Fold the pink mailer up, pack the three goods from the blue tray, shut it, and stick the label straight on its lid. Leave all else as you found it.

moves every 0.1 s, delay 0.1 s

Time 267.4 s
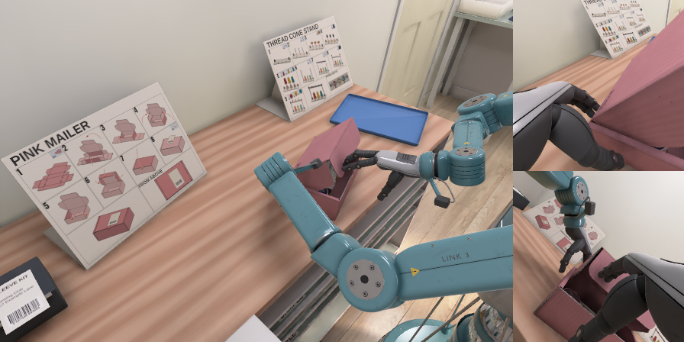C541 R566646406455586523423449539096t515488623i521605624m504606625e648623446 L522659417543588519538501408073t515498624i521409625m504410625e545621323

R499502501499500499500
hold
Rm500500501
L500498500
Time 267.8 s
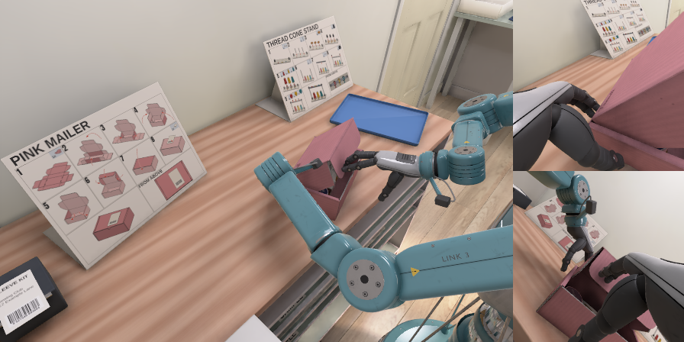C541 R566647406455586523423450539096t515488623i521606624m504605625e648623446 L522659417543588519538501408073t515498624i521409625m504410625e545621323

R497502502499501499500e497496501 L501492499
R495502503499501498500e496496501 L505484497499499500500
R495503504498500496500m500501500e496497501 L516475492496499502500
R495504503498500495500 L525472488494500503500i501501500
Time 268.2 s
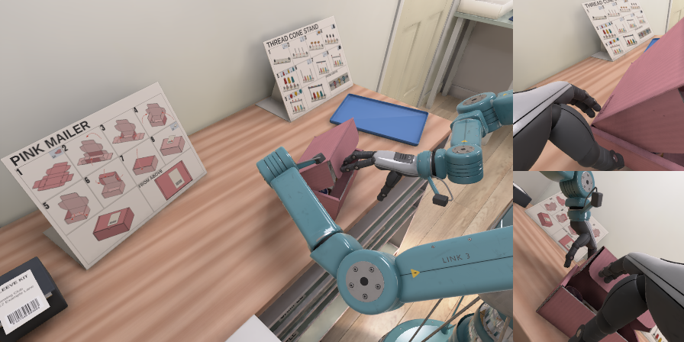C541 R565647407458588522422452540096t515488623i521606624m504605626e647622447 L525652415542589517539500408074t515498624i521408625m504410625e544620320

R497507502498500496500 L523479489493500503500
R498511501497500496500 L516488493493501503500
R500514501497500495500 L514494494493501503500i500503501
R501515500498501495500m500502500 L516496494492501503500m500503500
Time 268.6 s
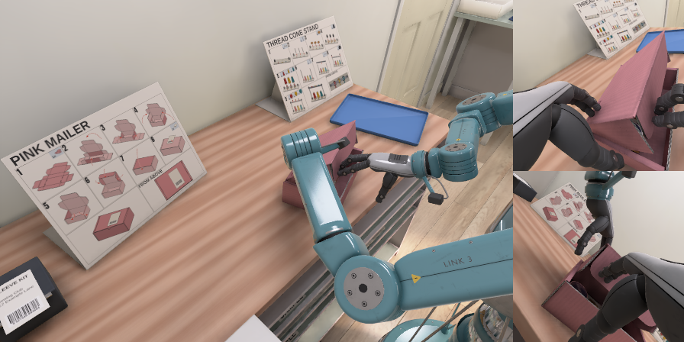C541 R565651407463591519419459541096t515488623i521605624m504605626e647623446 L533645411536593509539493408076t515498624i521407625m504407625e542618317

R502514499498501496500 L517497494492501503500
R503513499497500496500 L517499494492501503500i500504500m500505500
R504512498498500497500 L516501494492501503500
R504510499499500498500m500503499 L514502495493501502500m501506500
